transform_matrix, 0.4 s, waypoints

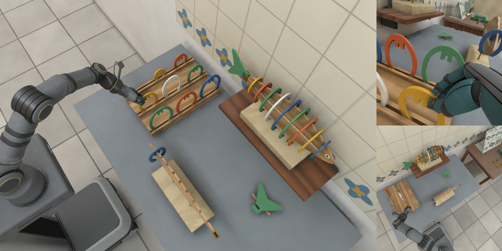R 602 79 129, 55 0 -84, 0 -100 0, 2, tips 13 33 104, 18 48 105, 3 48 105. Base. Camera 396 -542 1145, 25 35 -90, 80 -59 -1
matrix: 0.837 -0.001 0.548 0.602 0.001 -1.000 -0.004 0.079 0.548 0.004 -0.837 0.129; gripper: 0.002; thumb: 0.013 0.033 0.104; index: 0.018 0.048 0.105; middle: 0.003 0.048 0.105
base: 0.000 0.000 0.000

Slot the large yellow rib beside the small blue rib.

matrix: 0.837 -0.002 0.548 0.591 0.000 -1.000 -0.004 0.050 0.548 0.003 -0.837 0.258; gripper: 0.000; thumb: 0.014 0.038 0.102; index: 0.018 0.044 0.104; middle: 0.003 0.045 0.104
